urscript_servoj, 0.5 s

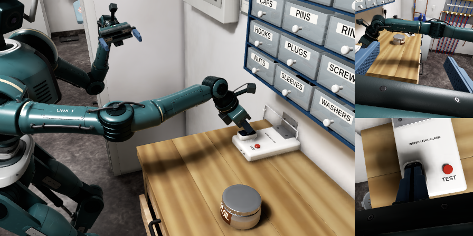R joints 84 15 -77 40 -114 59 19, 753 -171 966, 59 7 -81, 14 -99 2, 4. L joints 36 26 5 127 -81 79 -21, 383 112 1194, 24 -97 -8, -97 -23 -12, 110. Torso joints 371. Camera 392 -993 1545, 13 84 -52, 98 -17 -3
servoj([1.4653, 0.2645, -1.3369, 0.7056, -1.9972, 1.0297, 0.3254]) # right
rq_move(247) # right
servoj([0.6337, 0.4591, 0.0814, 2.2215, -1.4117, 1.3739, -0.3698]) # left
rq_move(0) # left
set_torso([0.371])

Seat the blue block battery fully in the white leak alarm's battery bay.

servoj([1.5116, 0.4940, -1.3375, 1.1413, -1.9978, 1.2187, 0.5103]) # right
rq_move(109) # right
servoj([0.6364, 0.4600, 0.0817, 2.2217, -1.4107, 1.3741, -0.3675]) # left
